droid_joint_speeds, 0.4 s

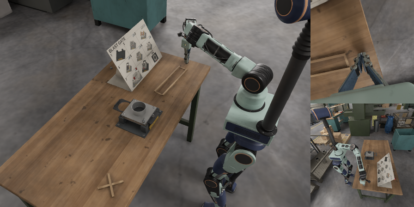R joints 13 77 -58 65 -117 -68 -64, 523 -405 32, 1 -1 -100, -7 -100 1, 2. Torso joints 436. Base. Camera 6 1011 1140, 33 -61 -72, -88 -47 -1

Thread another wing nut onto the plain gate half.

[-0.08, -0.10, -0.02, 0.11, -0.04, -0.02, -0.08, 1.00, 0.000, 0.000, 0.000, 0.000]
